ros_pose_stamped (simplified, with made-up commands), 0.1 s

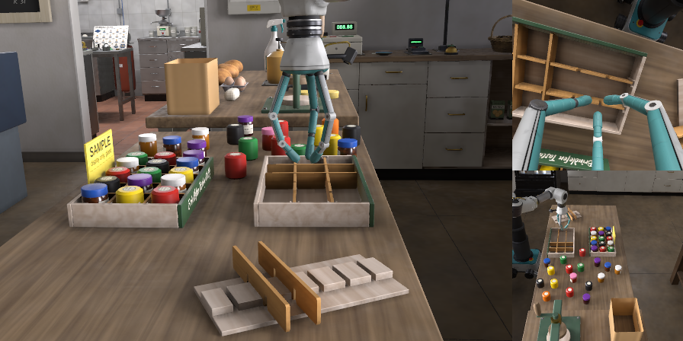R 470 -242 104, -2 6 -100, 20 98 5, 23, tips 0 -18 200, 15 9 199, -15 9 199. Base. Camera 404 735 351, 15 -95 -27, -99 -15 -3
pose: {position: {x: 0.4704, y: -0.2417, z: 0.1036}, orientation: {x: -0.102, y: -0.994, z: -0.028, w: 0.012}}
gripper: {position: 0.0228}
thumb: {thumb_x: 0.0000, thumb_y: -0.0179, thumb_z: 0.1997}
index: {index_x: 0.0153, index_y: 0.0092, index_z: 0.1994}
middle: {middle_x: -0.0153, middle_y: 0.0089, middle_z: 0.1995}
base: {forward: 0.0000, left: 0.0000, turn_left: 0.000}

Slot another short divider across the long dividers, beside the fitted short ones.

pose: {position: {x: 0.4713, y: -0.1576, z: 0.1033}, orientation: {x: -0.210, y: -0.977, z: -0.021, w: 0.010}}
gripper: {position: 0.0225}
thumb: {thumb_x: 0.0000, thumb_y: -0.0174, thumb_z: 0.1998}
index: {index_x: 0.0154, index_y: 0.0092, index_z: 0.1993}
middle: {middle_x: -0.0151, middle_y: 0.0092, middle_z: 0.1994}
base: {forward: 0.0001, left: -0.0002, turn_left: 0.000}
